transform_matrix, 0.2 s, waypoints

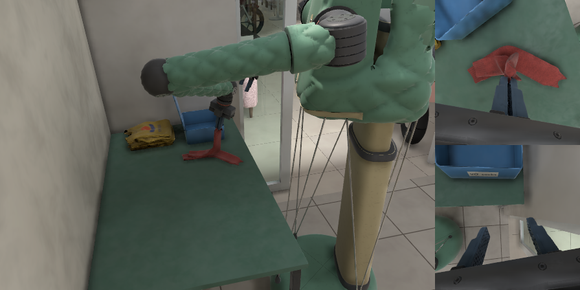R 398 -511 223, 38 -7 -92, 44 -87 24, 60. L 505 -170 159, 25 -10 -96, -87 42 -27, 3. Base. Camera 303 1301 923, 12 -86 -50, -99 -10 -7
right matrix: 0.817 0.438 0.376 0.398 0.496 -0.866 -0.068 -0.511 0.296 0.242 -0.924 0.223; gripper: 0.060
left matrix: -0.427 -0.869 0.251 0.505 -0.904 0.416 -0.098 -0.170 -0.020 -0.269 -0.963 0.159; gripper: 0.003
base: 0.000 0.000 0.000

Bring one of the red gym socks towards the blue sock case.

left matrix: -0.439 -0.863 0.248 0.496 -0.898 0.428 -0.100 -0.162 -0.019 -0.267 -0.963 0.151; gripper: 0.000
